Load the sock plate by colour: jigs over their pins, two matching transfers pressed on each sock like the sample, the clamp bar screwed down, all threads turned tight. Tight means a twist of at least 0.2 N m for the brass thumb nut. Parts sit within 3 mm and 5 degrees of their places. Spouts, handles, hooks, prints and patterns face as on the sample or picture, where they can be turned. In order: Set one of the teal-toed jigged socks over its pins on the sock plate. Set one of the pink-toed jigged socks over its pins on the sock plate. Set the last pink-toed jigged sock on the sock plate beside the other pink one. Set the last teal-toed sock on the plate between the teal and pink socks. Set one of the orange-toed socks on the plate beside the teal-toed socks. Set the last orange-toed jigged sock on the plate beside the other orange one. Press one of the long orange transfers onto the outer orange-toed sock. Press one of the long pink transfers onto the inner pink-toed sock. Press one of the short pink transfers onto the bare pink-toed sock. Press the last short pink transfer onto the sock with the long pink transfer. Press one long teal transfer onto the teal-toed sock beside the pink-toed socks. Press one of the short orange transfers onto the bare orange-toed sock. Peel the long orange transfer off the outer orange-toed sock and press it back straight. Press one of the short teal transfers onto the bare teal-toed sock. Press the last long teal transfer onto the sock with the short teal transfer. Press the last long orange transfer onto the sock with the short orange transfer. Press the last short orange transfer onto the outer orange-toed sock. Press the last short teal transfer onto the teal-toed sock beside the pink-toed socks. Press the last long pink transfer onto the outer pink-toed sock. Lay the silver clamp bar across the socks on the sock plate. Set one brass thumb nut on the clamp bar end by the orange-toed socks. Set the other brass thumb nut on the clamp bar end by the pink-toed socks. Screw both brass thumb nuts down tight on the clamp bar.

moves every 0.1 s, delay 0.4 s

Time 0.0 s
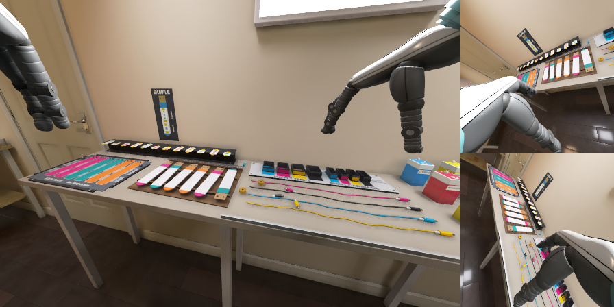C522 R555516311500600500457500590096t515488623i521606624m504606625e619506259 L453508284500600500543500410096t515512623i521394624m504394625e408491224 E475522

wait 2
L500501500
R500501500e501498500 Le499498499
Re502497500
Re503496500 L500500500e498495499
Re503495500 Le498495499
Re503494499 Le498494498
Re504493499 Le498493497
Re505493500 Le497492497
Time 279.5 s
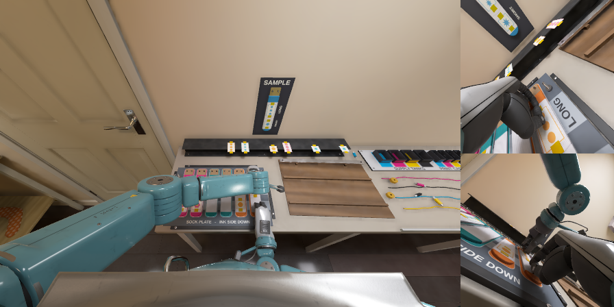C550 R526652308500570572513429569000t514543619i519552626m506544564e587609233 L525656337500600500502500400000t518457604i518442607m506455564e460585287 E500550

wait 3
L500501499
hold
L500502498
hold
hold
L500500500
hold
hold
Ri500497499
L500500500
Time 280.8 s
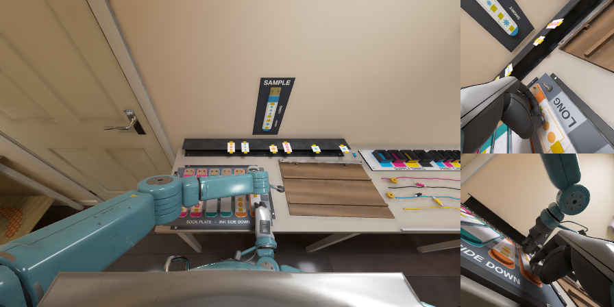C550 R526652308500570572513429569000t514543619i519553626m506544564e587609233 L525656337500600500502500400000t518457604i518442607m506455564e460585287 E500550

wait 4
L500500499t500502501i500500499m500501502
L500501498t499509502i499496500m500501505
L500501498t499513503i499493501m500500506
Lt500512502i499493501m500500505
Lt500509502i499494501m500499504
Lt500507501m500500502
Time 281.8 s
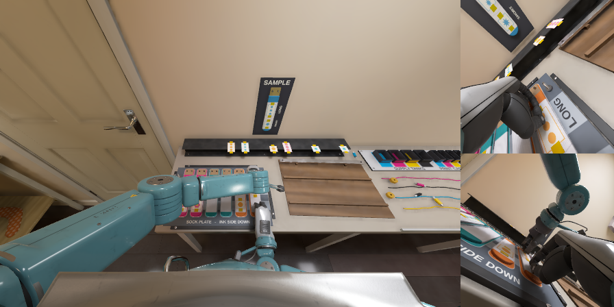C550 R526652308500570572513429569000t514543619i519552626m506544564e587609233 L525655337500600500502500400000t518458604i519442607m506455565e460585287 E500550

Lm500500502
Ri500498500
L499501500m500500502
L500500499
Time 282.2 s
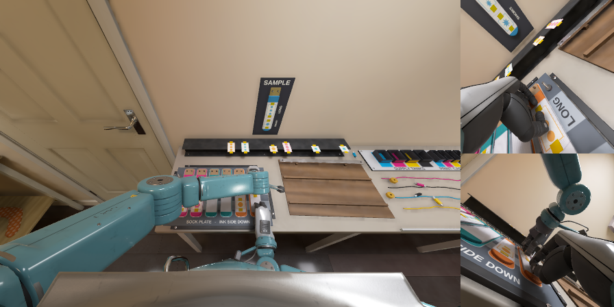C550 R526652308500570572513429569000t514543619i519552626m506544564e587609233 L525655337500600500502500400009t518469606i518435607m506456571e460585287 E500550

Lt500501500
L500500499
Lt500499500i500501500
Rt500499500 Lt500498500m500501500
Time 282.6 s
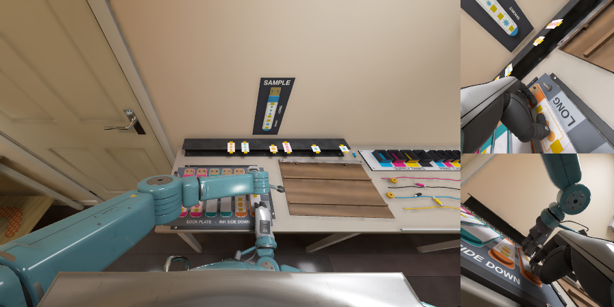C550 R526651308500570572513429569000t514543620i519552626m506544564e587609233 L525655336500600500502500400014t517473607i517433608m506456574e459585287 E500550

hold
Ri500499500 Lt500498500i500501500
Li500501500
Rt500498501
hold
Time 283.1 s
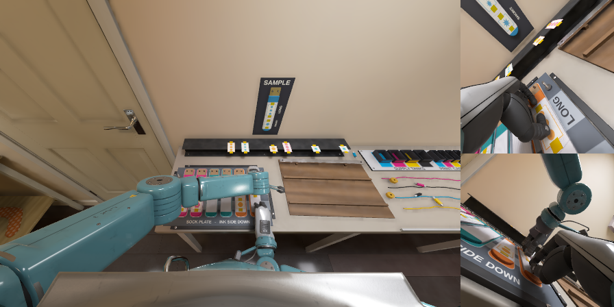C550 R526651308500570572513429569000t514543619i519552626m506544564e587609233 L525655336500600500502500400011t518472607i517434608m506457574e459585287 E500550

Rt500498501
hold
L500501500
L500502500
Rt500499501 L500503500
R500500500 L500500500
hold
hold
Ri500498499
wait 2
Lt500499500i500502500
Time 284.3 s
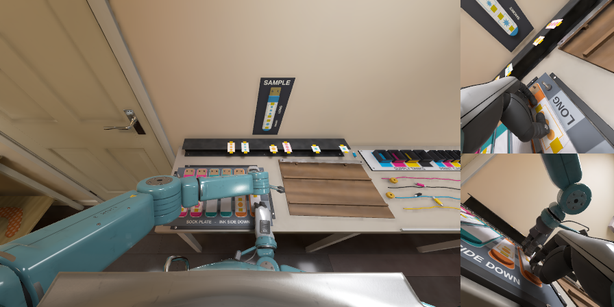C550 R526651308500570572513429569000t514543620i519553626m506544564e587609233 L525655336500600500502500400010t518471607i517435608m506457574e459585287 E500550

Rt500498501i499499500 Lt500499499
Rt500497501i499501500m500500501 Lt500497499i500504499m500500498
Ri500499500m500500502 Lt500497499m500500497
Rt501500500i501496499 Lt500500501i500499500m500499501
Rm500500501 L500500500498500500500t500501501i500499501
Rm500500499 L500500500497500500500m500500502
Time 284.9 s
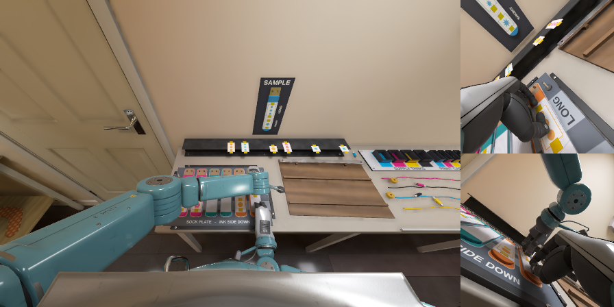C550 R526651308500570572513429569000t514543620i519553626m506544564e587609233 L525655336500600500502500400009t518470606i518436608m506457574e459585287 E500550

Rt500498501i499499500 L500500500497500500500m500500501
Rt500497501i499500500m499500500
Rt500498501m500500502 Li500499500
Rt501500500i500497499m500500501
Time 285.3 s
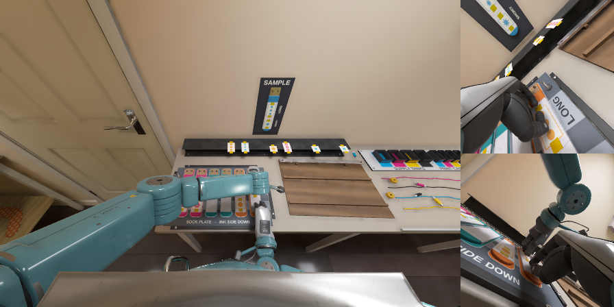C550 R526651308500570572513429569000t514543620i519552626m506544566e587609233 L525655336500600499502499400008t518469606i518437608m506456573e459585287 E500550

Rm501500500
Rm500500498
Rt501497501i500501500m500500499 Li499500500
Rm500500501
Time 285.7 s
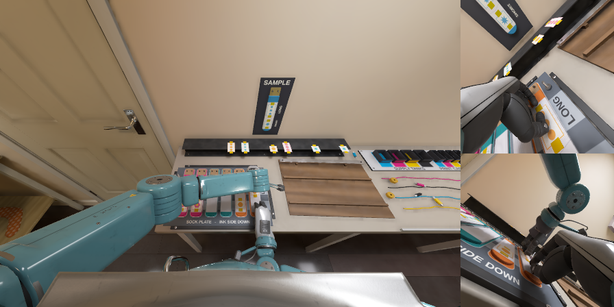C550 R526651308500570572513429569000t514543620i519552626m507544566e587609233 L525655336500600497502497400009t518470607i518436608m506456574e460585288 E500550

Rt500498501i500499500
Rt500500501i500496499m500500501 L500501500
Rm500500499 Lt500498500i500501501
Lt500495500i500505501
Rt501500500m500500498
Li501505500
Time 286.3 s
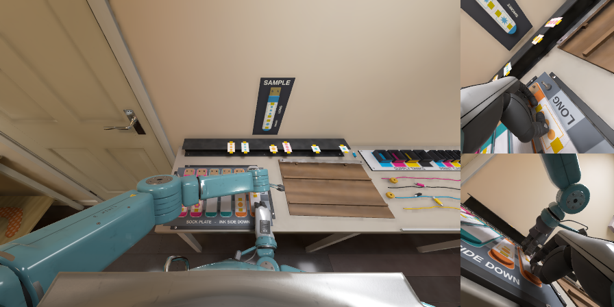C550 R526651308500570572513429569000t514543620i519554626m507544566e587609233 L525655336500600497502497400009t518470607i518436608m506456574e460585288 E500550

Li500500499
Rt501498501i500499500m500500501 Lt500499500
Lt500498500
Rm500500502 Lt500498500
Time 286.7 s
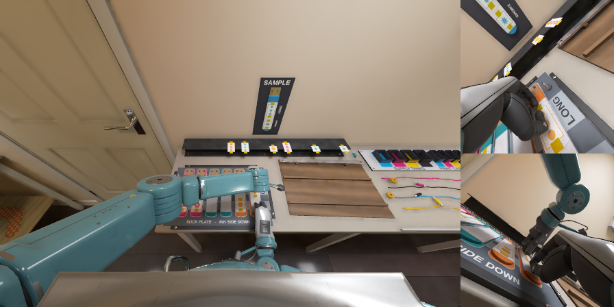C550 R526651308500570572513429569000t514543620i519552626m507544565e587609233 L525655336500600497502497400004t518466607i518439609m506456574e460585288 E500550

Rt501500500i500496499m500500501 Lt500497499
Rm500500499
Lt500498500
Rt501498501i499500500m500500499
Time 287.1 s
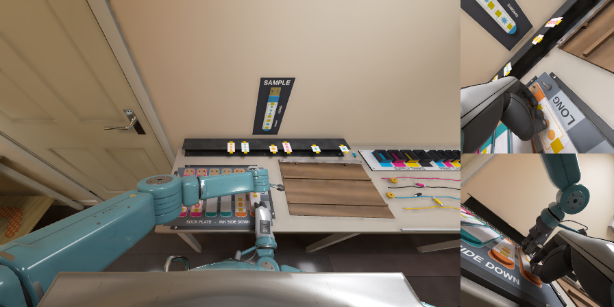C550 R526651308500570572513429569000t514543620i519553626m506544566e587609233 L525655336500600497502497400001t518464607i518438608m506456574e460585288 E500550

Rt500497501i499500500m500500501
Rt500498501i500499500m500500502 Lt500499500
Rt501500500i501496499m500500501 Lt500497500
hold
Rm500500499 L500500500t500497500
Rm500500498 Lt500501499
Rt500498501i500499500m500500499 Lt500500498i500503499m500500498
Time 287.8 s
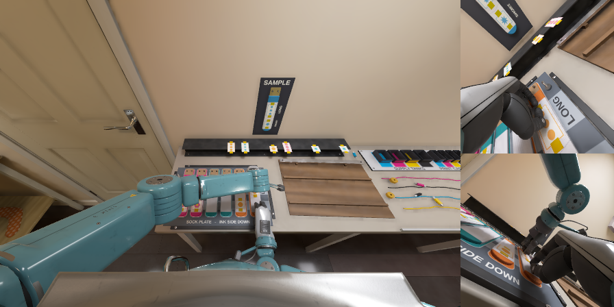C550 R526651308500570572513429569000t514543620i518553626m506544566e587609233 L525655336500600497502497400000t518460607i518438608m506456574e460585288 E500550

Lt501498497i501505498m500500497
Rm500500501 Lm500500497
Rt501500500i500497499 Lt501497499i501505498m500500497
Li501505498m500500497
Rm500500499 Lt500499500m500500497
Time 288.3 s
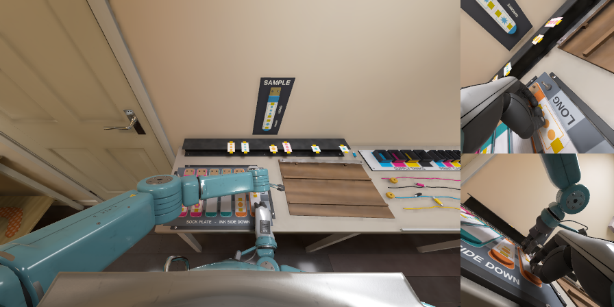C550 R526651308500570572513429569000t514543620i519553626m507544565e587609233 L525655336500600497502497400000t518458605i518439608m506456573e460585287 E500550

Rt500499500i500499500 Lt500499500i501505498m500500497
Rt500497501i500501501m500500501 Lm500500497
L501501498i501505498m500500497
Rt501500500i500498499 Lt500499500m500500497
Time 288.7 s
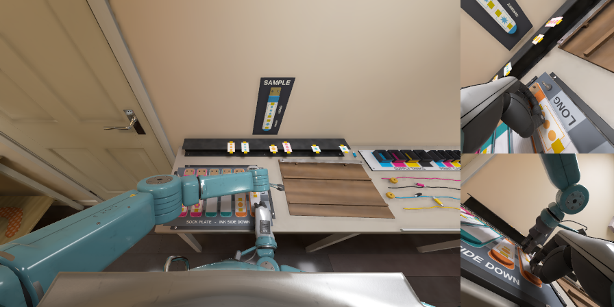C550 R526651308500570572513429569000t514543620i519551626m506544566e587609233 L525655336500600497503497400000t519456604i518440607m507456570e460585287 E500550

Ri500497499m500500499 L501502498i501505498m500500497
Lm500499498
Rt500498500i500501500 Lm500499498
Rt500497501i500502501m500500501 Lt500499499
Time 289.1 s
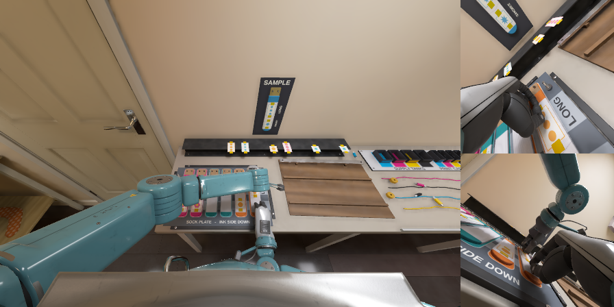C550 R526651308500570572513429569000t514543620i519553626m506544566e587609233 L525655336500600497503497400000t519455604i519440607m507456566e460585287 E500550

L501501497i501505498
Rt501500500i500499500 Li500505498
Ri500497499
Rm500500499
hold
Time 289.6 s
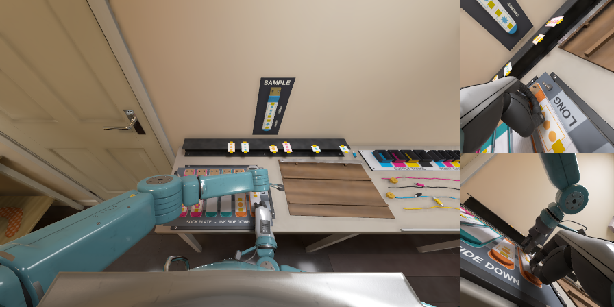C550 R526651308500570572513429569000t514542620i519552626m507544566e587609233 L525655336500600497503497400000t519454604i519441607m507455563e460585287 E500550

Rt500497501i500502500
Rm500500501
Rt500498501i500501500
Rt500500501i500499500
Rm500500499
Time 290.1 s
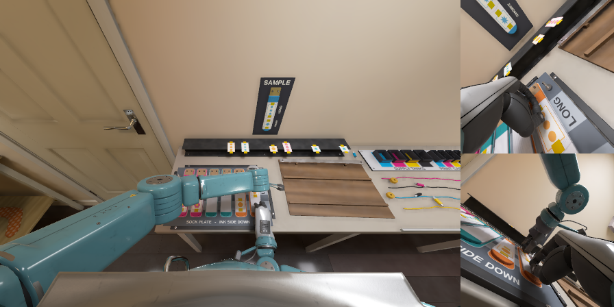C550 R526651308500570572513429569000t514542620i519552626m506544566e587609233 L525655336500600497503497400000t519454603i518441607m507455563e460585287 E500550

Lt499500500m500500501
Rt500499500m500500498 L501501496t499504502i500503499m500501504
Lt499510503i500501500m500502508
Lt500512503i500499500m500500507
Lm500500506
Lm500500505
L500502498
Li500502500
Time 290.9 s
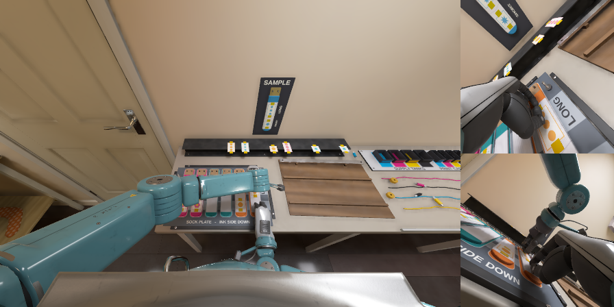C550 R526651308500570572513429569000t514543620i519552626m507544565e587609233 L525655336500600497503497400000t518462606i518439608m507457569e460585287 E500550

hold
L500501498i500503500
hold
L500500498
L500500497i501504499
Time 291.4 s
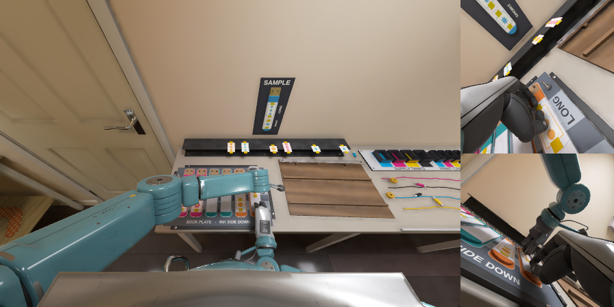C550 R526651308500570572513429569000t514543620i519552626m507544565e587609233 L525655336500600497502497400004t518467607i518438608m507457574e460585287 E500550

L500499497
L500499497i501505498
Ri500498499 L500499496
L501499496i501506497
Li501507496
Rt500500501 Li500500499
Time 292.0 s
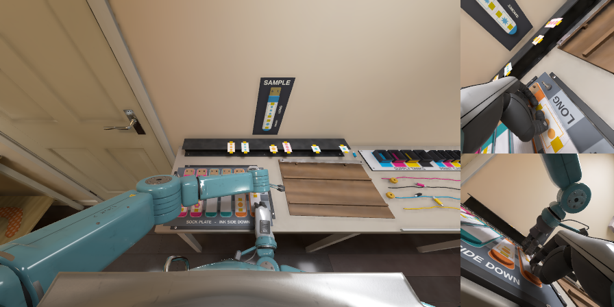C550 R526651308500570572513429569000t514543620i519552626m507544565e587609233 L525655335500600497502497400005t518467607i518437609m507457574e459585287 E500550

Li499498501
Li499497502
Rt501497501i500500501
Rm500500501 L500499502i500499500
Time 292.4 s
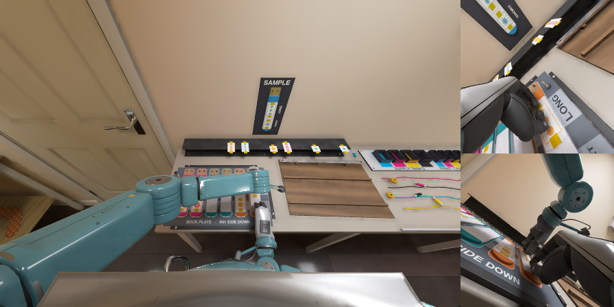C550 R526651308500570572513429569000t514543620i519552626m507544565e587609233 L525654334500600496503496400002t518467607i519442607m507457574e459585288 E500550

Ri500499500m500500502 L499500505
Rt501500500i500496499 L499500507
Rm500501500 L499501507
Rm500500499 L500502505
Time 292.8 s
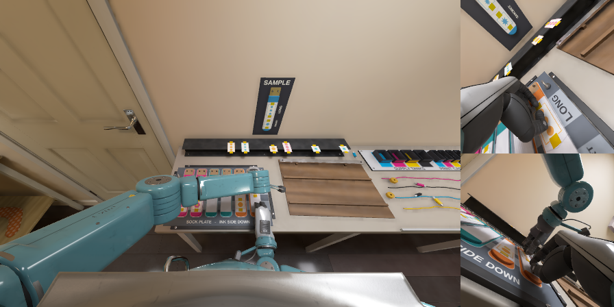C550 R526651308500570572513429569000t514543620i519554626m507544565e587609233 L525654334500600496502496400003t518466607i518440608m507457574e459585288 E500550

Rt500499501i500499500 L500503502
Rt500497501i499500500m500499500 L500503500
Rt500498501i500499500m500500502 L500503500
Rt501500500i500497499m500500501 L500502499
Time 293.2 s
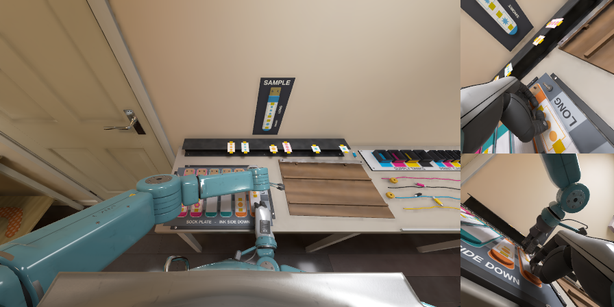C550 R526651308500570572513429569000t514543620i519552626m506545566e587609233 L525655337500600496502496400004t518467607i518440608m507457574e460585288 E500550

Rm500500499 L500501498
L499501497
L499501497i500500501
Rt500497501i500499500
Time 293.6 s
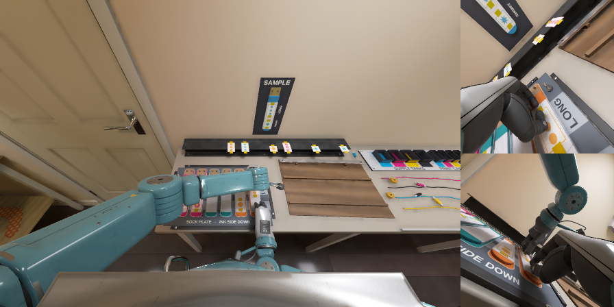C550 R526651308500570572513429569000t514543620i518553626m507544566e587609233 L525655337500600497502497400003t518467607i518440607m507457574e460585287 E500550

Ri500499500m500500501
Rt500498501m500500502
Rt500500501i500496499m500500501 Li499500501
Rt501500500
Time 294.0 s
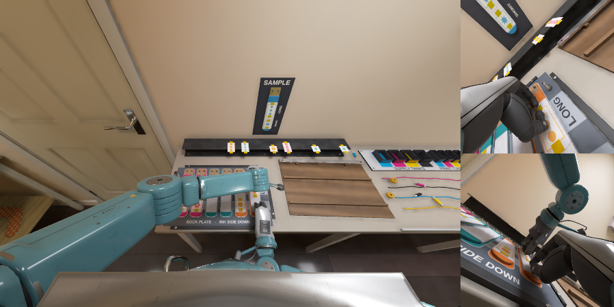C550 R526651308500570572513429569000t514543620i519552626m507544565e587609233 L525655336500600497502497400004t518467607i518439607m507457574e460585287 E500550

Rm500501499
Rt501499501i500498500m500501498
Rt501497501i500499500m499500500 L500501499
Rt501498501m500499502 L500500499
Rt501500500i501497499m500499501
L500500500
Ri500497499m500501498 L500499500
Li500500499
hold
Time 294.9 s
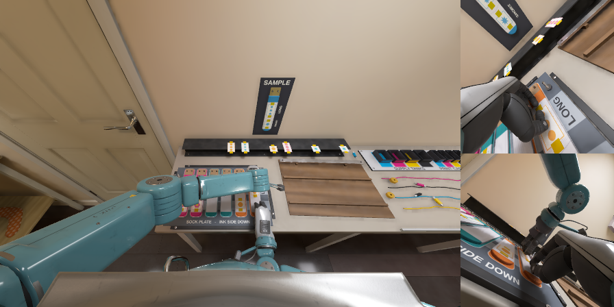C550 R526651308500570572513429569000t514543620i519553626m506544566e587609233 L525655336500600497502497400004t518467607i518439609m507457574e460585287 E500550

L500500500
Rt501497501i499500500
Rm500499502 Lt500502500i500498500
Rt500498501i500498500 L500500499t499508500i499493500
Rt501500500i501496499 Lt498513500i498488500
Rm500500499 L500500498t498510500i498489500
L500500497t499507501i499493500
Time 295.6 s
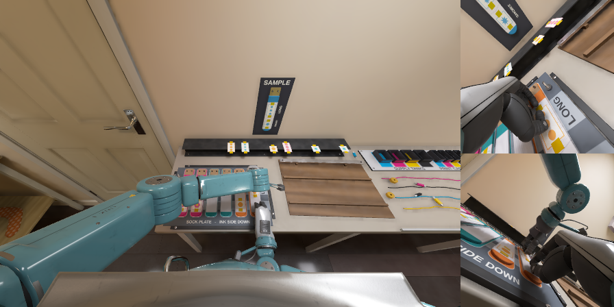C550 R526651308500570572513429569000t514543620i518554626m506545565e587609233 L525655336500600496502496400004t518467607i518439608m507457574e459585287 E500550

Rt500498501i499500500 L500499496t500503500
Rm500500501 L500499496
Ri500499500m500500502 L500499497
Rt501500500i501496499m500500501 L500500497
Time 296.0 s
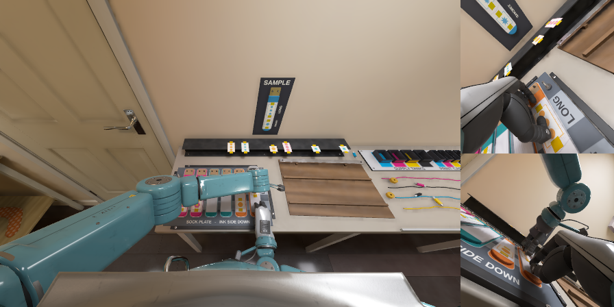C550 R526651308500570572513429569000t514543620i519552626m506544566e587609233 L525655335500600496502496400021t516478607i516427608m507457574e459585287 E500550

Rm500500499 L500500498
L500500498
Rm500501498
Rt500498501i499500500m500501500
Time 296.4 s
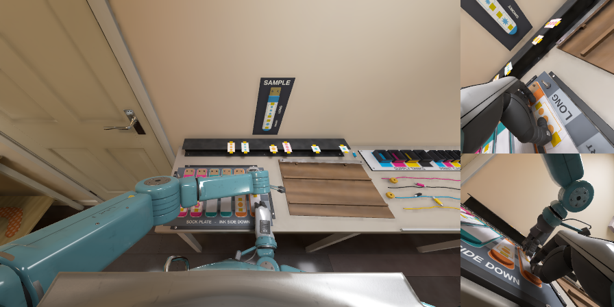C550 R526651308500570572513429569000t514543620i518553626m506544567e587609233 L525654334500600497502497400024t517480607i516426608m507457574e458586287 E500550

Rm500500501
Ri500499500m500499502
Rt501500500i501496499
Rm500500499
Ri500496499 L501501500
hold
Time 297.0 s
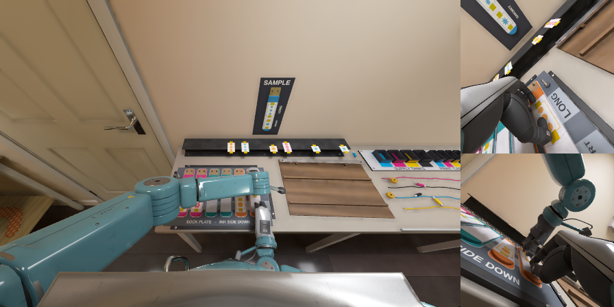C550 R526651308500570572513429569000t514543620i519553626m506544567e587609233 L525654333500600496502496400024t517480607i516426608m507457574e458586287 E500550

Rt500498501i499500500 L501502499
Rm500500501 L501502500
Ri500499500m500500502 L501503500
Rt501500500i501496499m500500501
R500500500m500500499 L500500500
Ri500496499
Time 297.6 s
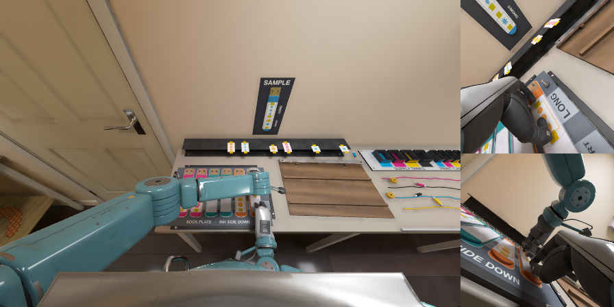C550 R526651308500570572513429569000t514543620i519553626m506544565e587609233 L525655333500600496502496400024t517480607i516426608m507457574e459586287 E500550

Li500499500
Rm500500499
hold
hold
Rt500499501i500499500 L500501499
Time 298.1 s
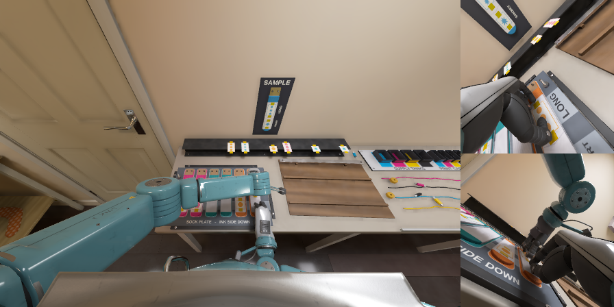C550 R526651308500570572513429569000t514543620i519552626m506544565e587609233 L526655333500600497502497400024t517480607i516425607m507457574e459586287 E500550

Rt500498501i499500500m500500501
Ri499500500m500500502 L500501498i500500501
Ri500499500 L500501497
Rt501501500i501496499 L500501497
Rm500500499 L500501497
L500502497
